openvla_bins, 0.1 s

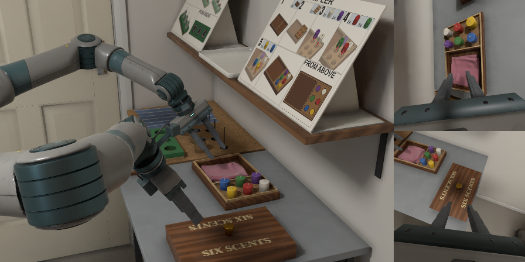R -16 186 1081, 45 67 59, 51 34 -79, 50. L 62 62 1529, 57 76 32, -76 63 -16, 40. Base. Camera 751, -1 -92 -39

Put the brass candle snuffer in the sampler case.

134 129 135 128 150 139 99 110 130 130 119 107 121 80 128 128 128
